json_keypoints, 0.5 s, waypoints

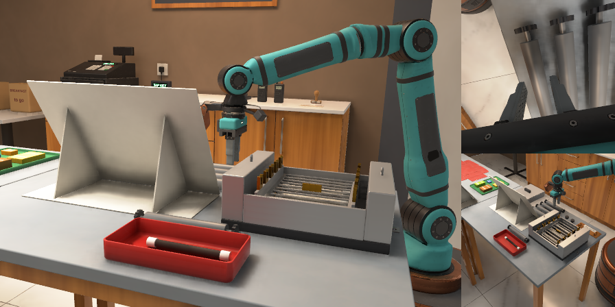R 657 -323 29, -1 0 -100, 87 49 0, 37. Camera 1440 533 296, -65 -73 -21, -75 67 3
{"arm": {"points": [658.2, -323.4, 148.6, 632.8, -337.3, 28.7, 682.2, -309.5, 28.4]}}

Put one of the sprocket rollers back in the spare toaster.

{"arm": {"points": [658.1, -323.9, 118.0, 632.9, -337.9, -1.8, 682.1, -309.9, -2.1]}}
